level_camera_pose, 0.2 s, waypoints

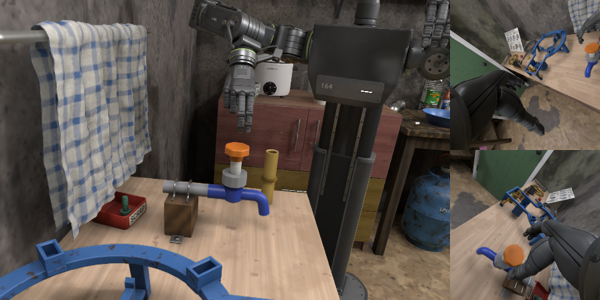R 55 194 676, 3 100 4, -8 5 -100, 73, tips 12 -4 104, 20 82 105, 6 82 105, -9 34 54, -18 33 49. L 393 9 659, 0 100 0, 49 0 87, 81, tips 13 10 103, 18 -89 104, 3 -89 105, -11 -90 102, -24 -88 86. Base. Camera 1315, 2 36 93, 100 -6 0
R514548419503600504492505400073t500500500i500500500m500500500r500500500l500500500 L598502415500600500549500587081t500500500i500500500m500500500r500500500l500500500 B500500500

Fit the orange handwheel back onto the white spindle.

R517544422503600505492505400072i500501500r500500502l500500501
